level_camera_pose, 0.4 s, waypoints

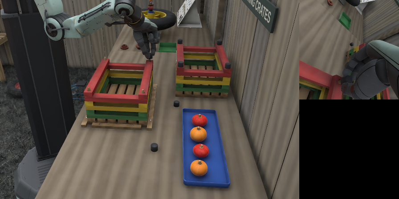R -4 459 1138, 25 97 -9, 34 0 94, 14, tips 18 40 148, 31 73 149, 8 74 149, -14 52 67. Base. Camera 1483, 0 52 86, 100 0 0
R499615534525597491534500594014t500500500i500500500m500500500r500500500 B500500500

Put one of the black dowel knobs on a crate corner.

R499617534525597491534500594000t500514496i499496499m500491496r500499500
